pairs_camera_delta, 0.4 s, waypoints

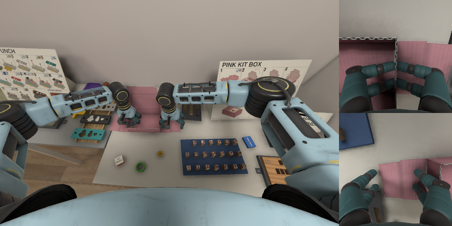R 18 57 615, 14 57 81, -98 -2 18, 76, tips 19 -46 131, 19 46 131, -19 47 131, -19 -47 131. L -212 57 652, 0 66 75, -100 -2 2, 0, tips 19 7 107, 19 -7 107, -19 -6 106, -19 7 106. Base. Head 0 56. Camera 567, 0 -56 -83

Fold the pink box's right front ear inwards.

R: position x=-44 y=-1 z=+1 rotation rx=+0.5 ry=-2.7 rz=-4.2 grip=+1 thumb thumb_x=+0 thumb_y=+0 thumb_z=+0 index index_x=+0 index_y=+0 index_z=+0 middle middle_x=+0 middle_y=+0 middle_z=+0 ring ring_x=+0 ring_y=+1 ring_z=+0 | L: position x=+0 y=+4 z=+5 rotation rx=-1.1 ry=+0.1 rz=+0.1 thumb thumb_x=+0 thumb_y=-3 thumb_z=-2 index index_x=+0 index_y=+5 index_z=-4 middle middle_x=+0 middle_y=+0 middle_z=+2 ring ring_x=+0 ring_y=-1 ring_z=+3 | head pan=+0.0 tilt=-0.1
